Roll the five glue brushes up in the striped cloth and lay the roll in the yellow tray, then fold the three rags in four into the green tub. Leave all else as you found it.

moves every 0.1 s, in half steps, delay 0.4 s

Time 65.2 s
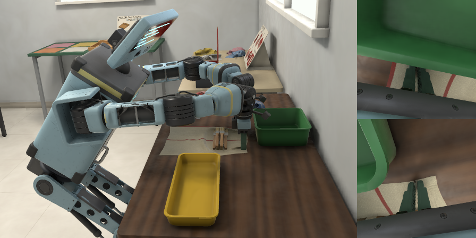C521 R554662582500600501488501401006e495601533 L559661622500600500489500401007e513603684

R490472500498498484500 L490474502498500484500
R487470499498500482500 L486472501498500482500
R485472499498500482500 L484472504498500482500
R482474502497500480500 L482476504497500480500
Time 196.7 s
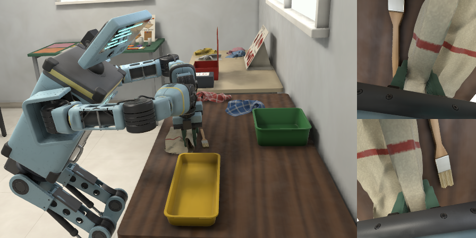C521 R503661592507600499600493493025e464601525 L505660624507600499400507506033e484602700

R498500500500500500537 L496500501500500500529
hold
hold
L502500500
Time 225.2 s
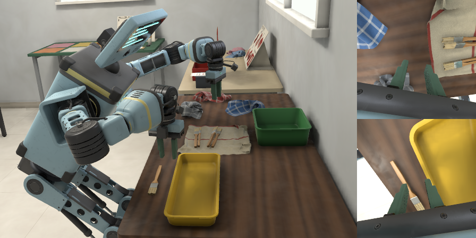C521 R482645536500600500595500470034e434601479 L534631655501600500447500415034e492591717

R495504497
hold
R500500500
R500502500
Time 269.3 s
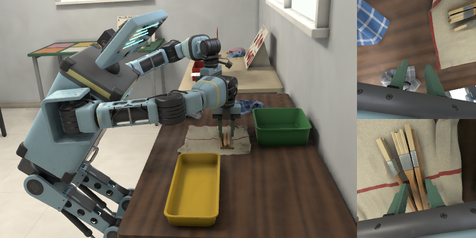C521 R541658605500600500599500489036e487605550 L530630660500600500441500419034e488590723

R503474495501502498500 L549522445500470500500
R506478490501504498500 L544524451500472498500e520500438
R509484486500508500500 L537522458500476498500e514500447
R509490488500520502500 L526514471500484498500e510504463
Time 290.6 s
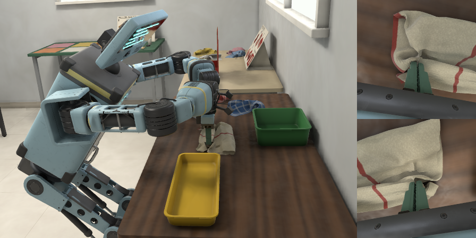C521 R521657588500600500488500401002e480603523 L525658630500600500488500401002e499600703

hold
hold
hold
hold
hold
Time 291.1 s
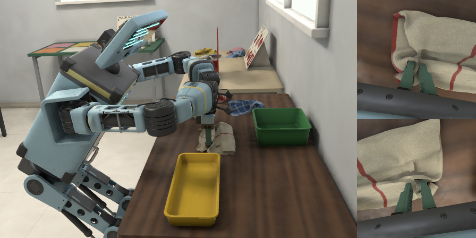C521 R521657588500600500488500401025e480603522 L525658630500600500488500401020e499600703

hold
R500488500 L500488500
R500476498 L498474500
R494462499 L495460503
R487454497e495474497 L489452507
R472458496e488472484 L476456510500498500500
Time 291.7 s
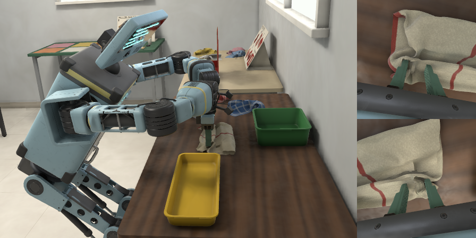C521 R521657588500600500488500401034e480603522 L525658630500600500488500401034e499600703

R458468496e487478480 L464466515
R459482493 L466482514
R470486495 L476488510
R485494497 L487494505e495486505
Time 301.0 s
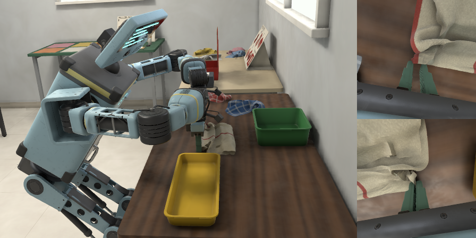C521 R511662582500600500489500401002e476606514 L515656640500600500488501401022e494599715

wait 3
L502502500
hold
hold
L502500500
hold
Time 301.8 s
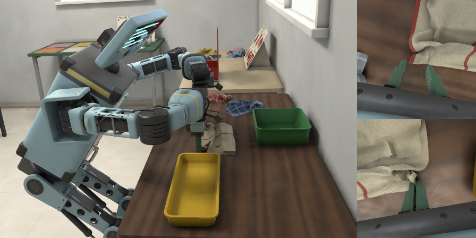C521 R511662582500600500489500401002e476606514 L516651639500600501488501401040e495597713

L501502498500500502496
L503518493
L503534487
L504542489500498500500e506516490
L503540495e503510495
L501526498e502512500
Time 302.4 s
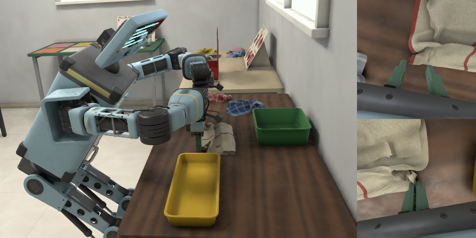C521 R511662582500600500489500401002e476606514 L517651638500600501488501401040e495597713

L500510500e500508502
Le500500500
hold
hold
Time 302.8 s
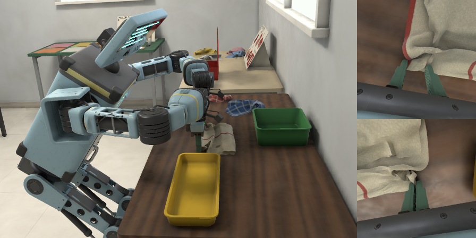C521 R511662582500600500489500401002e476606514 L517660637500600501489501401036e496600711

hold
L500502500
L500504500
L500508500
L502508500
L502508500
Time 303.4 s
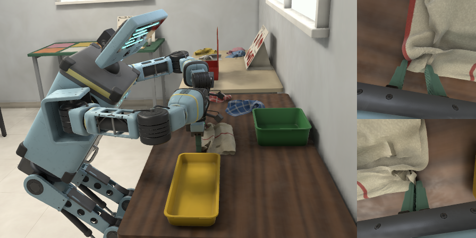C521 R511662582500600500489500401002e476606514 L517660637500600501489501401036e496601711

L500508500
hold
hold
L500508498500500500493
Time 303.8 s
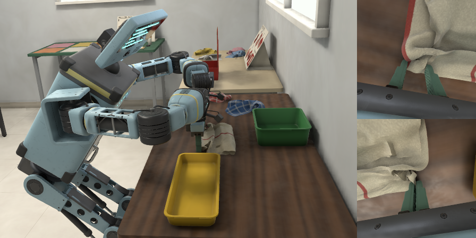C521 R511662582500600500489500401002e476606514 L517661637500600501489501401036e496601711

L501506496
L500506492498500500493
L500506490
L498506490500500502493
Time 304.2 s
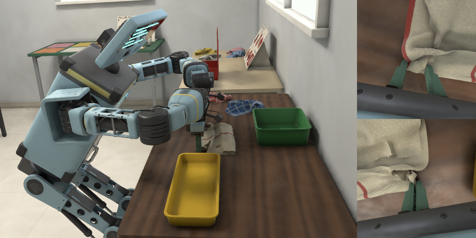C521 R511662582500600500489500401002e476606514 L517661637500600501489501401036e496601711

L500508490
L500506490500500500494
hold
L499508496498500500497
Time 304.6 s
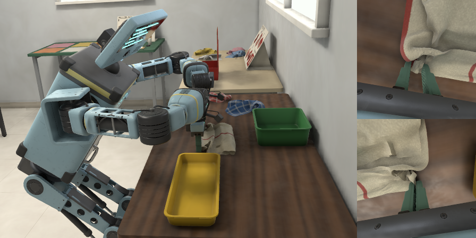C521 R511662582500600500489500401002e476606514 L517661636500600500489500401023e497601710

hold
L500508500500500500497
hold
hold
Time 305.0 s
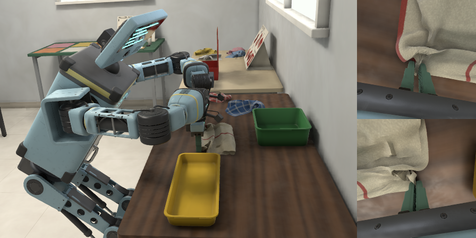C521 R511662582500600500489500401002e476606514 L517661634500600501489501401010e497601708

R501498498500498500500 L500500500500504502500
R501486498500494500500 L502492500500508502500
R502470500500490500500 L502478500500512500500
R502458500500486500500 L502468500500514500500
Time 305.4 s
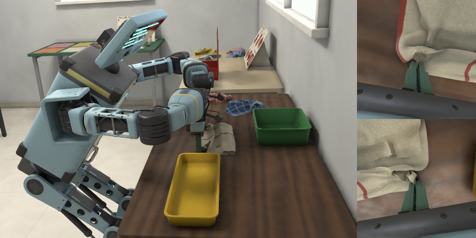C521 R511662582500600500489500401002e476606514 L517661634500600500489500401004e497601709

R502454501500484500500 L504464499498516500500
R506456501499484502500 L508466498498516500500
R513458501499484502500 L510468498500518500500
R515462501500480500500 L512470497500520500500
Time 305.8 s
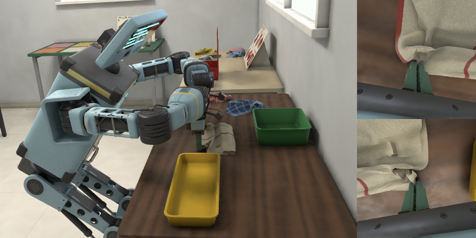C521 R511659582500600500493500400002e476605513 L517659634500600501484500401003e497601708

R515466501501474498500e502482508 L514472497500526500500
R516468498500470500500e502480510 L514474499500532500500
R520470499500468500500 L516478498500534500500
R523470501500466500500 L518478498500532500500
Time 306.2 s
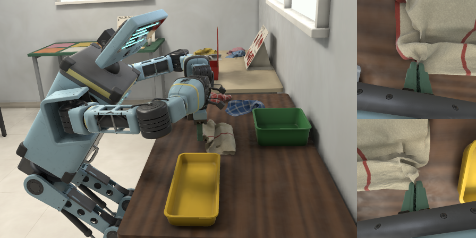C521 R513649582499600500505500400002e476601515 L518652633499600500472500404003e497598708

R525470500500466500500 L518476496500532500500
R524470498500466498500 L518476496500534500500
R524470498500466498500 L520476497502534500500
R525472500500468500500 L520476497502532500500e501486485
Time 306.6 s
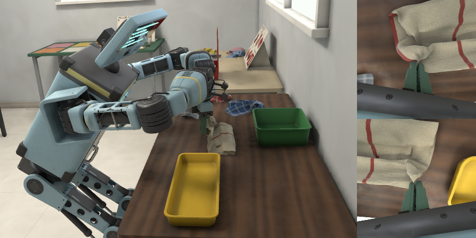C521 R516642582499600500526500403002e477597517 L521646633499600500451499413003e497596707

R520476499500474500500e504486516 L516480496500526500500e500488492
R514484499500482500500 L510488500500518500500e501494494
R506490501500490498500 L506492501500510500500
hold
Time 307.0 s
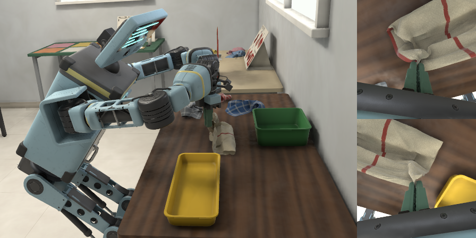C521 R522636582500600500550500413002e478595520 L525641632499600500431500427003e497595704

hold
hold
hold
hold
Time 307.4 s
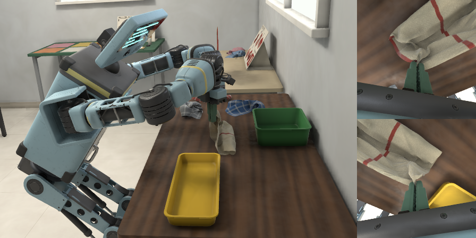C521 R525632582500600500562500421002e479593523 L528637632499600500421500438003e498593702

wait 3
R508498500500492500500 L506498501500506498500
R516496498500484498500 L512496499499516496500
R526494498499476496500 L520494497501524496500
R533492498499470494500 L526494496501530494500
R536494498499468494500 L530496495501532494500
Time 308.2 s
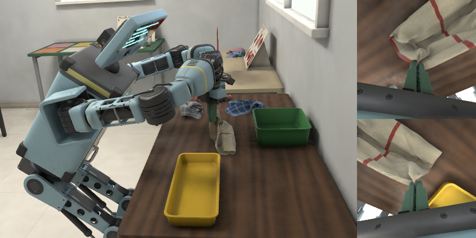C521 R525632582500600500562500421002e478593523 L528637632499600500421499438003e498593702

R538496497499466494500 L532500497501532494500
R542502496497468495500 L534504496501532494500
R544508496497470495500 L534508496503532493500
R546514495497470495500 L536510496503530493500
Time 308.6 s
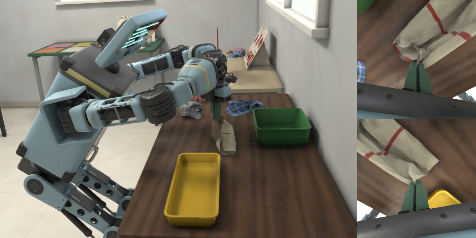C521 R530630582502600500574498433002e480593525 L532636631503600500412502452003e498593701

R546516495497470495500 L536512496503528495500
R544518494497472495500 L534516496501526496500e505504486
R540522497499476494500 L532520495501524496500e503502485
R536528496499480494500e502508508 L530522497501520496500e503508487
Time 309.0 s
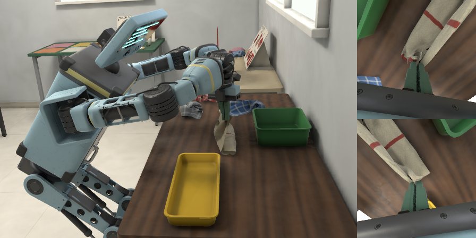C521 R539631581506600499588494452002e481593530 L539637630507600499404507474003e499594698

R534532496497484495500 L528524497501516496500
R532534497497486497500 L528528497501514496500
R530538497497488497500 L526528496503514495500
R526540498499492496500 L522530497501510496500
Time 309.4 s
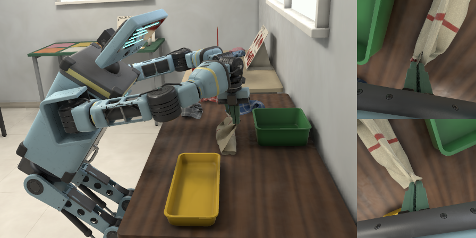C521 R548635580509600499595491471002e483596534 L547640629510599499401510494003e500595695

R522540497500494498500 L518530498500506498500
R518542498 L512532499
R514544499 L510534498
R510546498 L506536499
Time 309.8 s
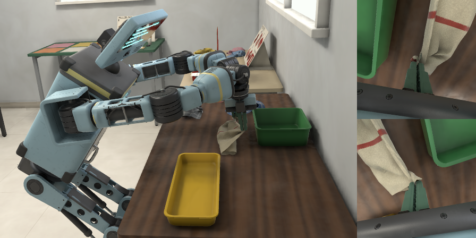C521 R555642580512599499598488482002e485599538 L553646629513599499401513505003e501598692

R506544499 L502534500
R502536500 L500528500
R498526500 L499520502
L499510502
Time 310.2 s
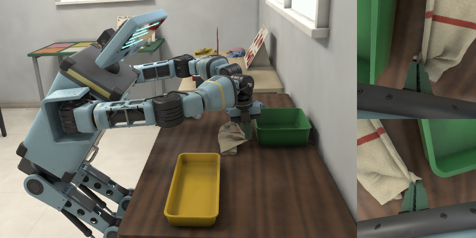C521 R559651579513599499598487485002e486604541 L556653628514599498401514508003e501602691

R500504500
L500500500502500500500
hold
R500500500500500500516 L500500500500500500515
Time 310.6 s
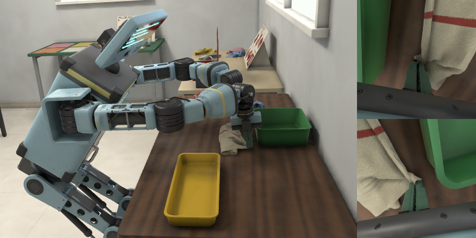C521 R560659579513599499598487485002e486608541 L556659628514599498401514508003e501606691

hold
hold
hold
hold
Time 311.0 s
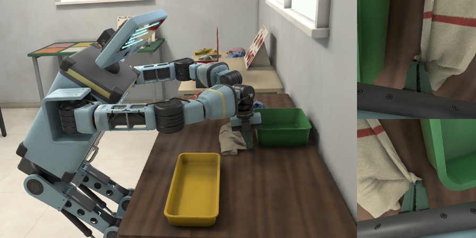C521 R560660579513599499598487485002e486608541 L556659628514599498401514508003e501606691

hold
R500484498 L500486500
R498466499 L500470500
R495446497500500498500e497466495 L496448501e499470502
R489436496e495460489 L493436504e497462503
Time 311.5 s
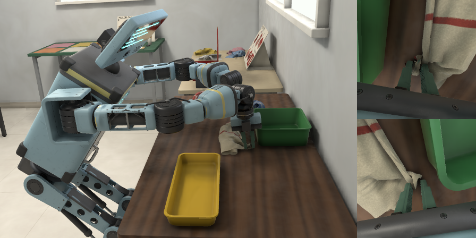C521 R560660579513599499598487485018e486608541 L556659628514599498401514508018e501606691

R474436494500500502500 L486436510500502502500e495466512
R460442495499498504500 L478444513501502504500e495470514
R449450494499496504500 L471452517501502506500
R443452493501496504500 L467452518501504506500
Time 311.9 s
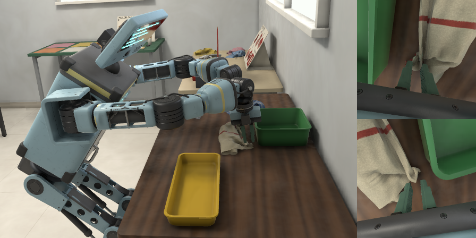C521 R559651579514599498598486485018e486605540 L555651628514599498401514508018e501603691

R438462492500498508500 L463462519501504506500
R441460493500498508500 L467460518501502506500
R452468495 L473468517501502506500
R466478494501498504500 L480478511
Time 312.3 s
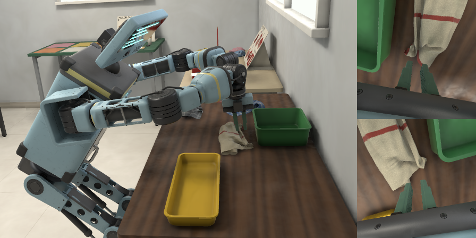C521 R550639577512599498598488487018e483597533 L550639631511599499401511510018e500596694

R483488498 L489488505
R494496499
hold
hold
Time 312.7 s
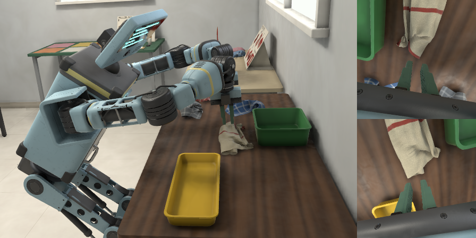C521 R538632576508600499599492488018e480594525 L544632635508600499401508512018e498592699

R504506509500500500540 L501506487500500502540
R507510519500500500540 L502510475500500502540
R507514523500500500540e506498517 L501512469500500500540
R507512521500500500540 L502512473498500500540
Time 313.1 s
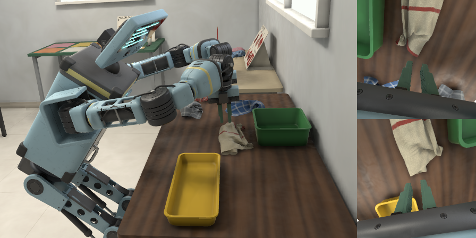C521 R537631576507600499599493489018e479594524 L543631635507600499401507512018e498592700

R504506516500500500540 L500508484498500500540
R501504506500500500538 L501502494500500500538
hold
L500500500
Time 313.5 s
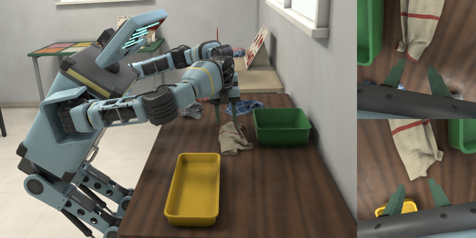C521 R538633579507600499599493488055e480594526 L543633630507600499401507512055e499592696

hold
hold
hold
R500506502500500500493 L499508494500500500493
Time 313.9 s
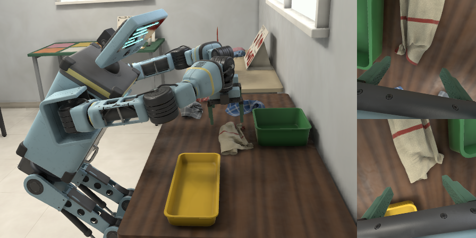C521 R538634581507600499599493489100e481594528 L543633629506600499401506512100e499593694

R502516508 L497516488
R503528514500500500493 L496526482500500500493
R504534518 L495534479e504510489
R502536518500502502493 L494538477500500498493e502510491
R502538518 L494538477
